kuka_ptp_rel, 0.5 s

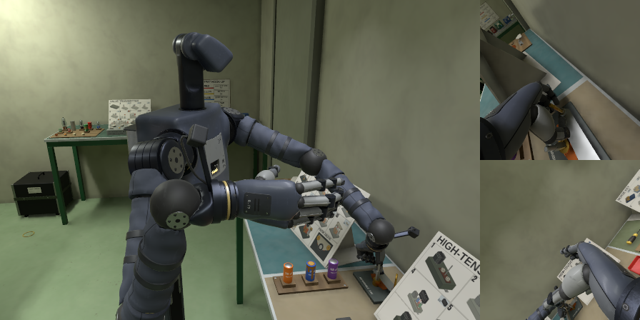R joints 13 36 44 129 91 -77 74, 423 -315 510, 32 95 -4, 95 -32 -1, 96, tips 15 -12 123, 21 106 124, 4 106 125, -13 107 122, -28 104 102. L joints 70 7 -104 45 64 -92 158, 616 173 25, 17 -1 -99, 31 -95 6, 15, tips 17 -25 106, 18 -68 107, 7 -44 74, -10 -40 66, -22 -39 60. Torso joints 837. Base. Camera 489 -832 711, -32 89 -32, 94 33 0

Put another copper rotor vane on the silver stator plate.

L: PTP_REL {A1 1.30, A2 1.22, A3 0.64, A4 2.78, A5 0.17, A6 -1.69, A7 0.62}
L: GRIP(15.0)
